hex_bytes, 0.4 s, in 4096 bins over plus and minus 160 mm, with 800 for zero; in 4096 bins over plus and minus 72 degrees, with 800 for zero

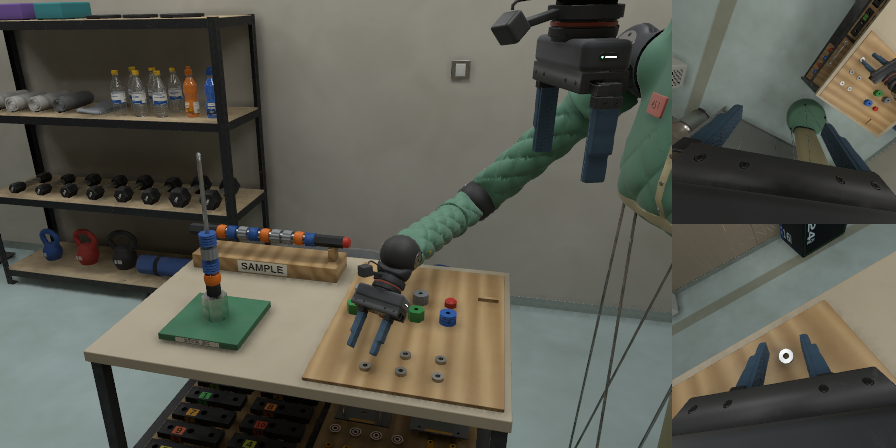R 42 659 974, -41 71 -58, -82 0 58, 44. L 245 160 589, 0 100 0, -7 0 100, 110. Base. Camera 1503, -1 37 93, 100 2 0

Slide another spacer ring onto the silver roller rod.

7F27C981380080080099A803804800800800800000800800800
